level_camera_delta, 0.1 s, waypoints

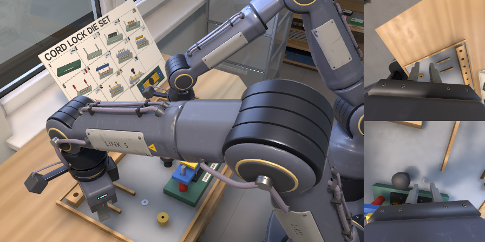R -2 684 680, 0 100 0, 23 0 97, 31. L -159 580 388, 0 100 0, -51 -1 86, 25. Base. Camera 740, 0 67 74, 100 0 0

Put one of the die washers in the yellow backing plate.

R500510500500499500500 L500500500 B500500500
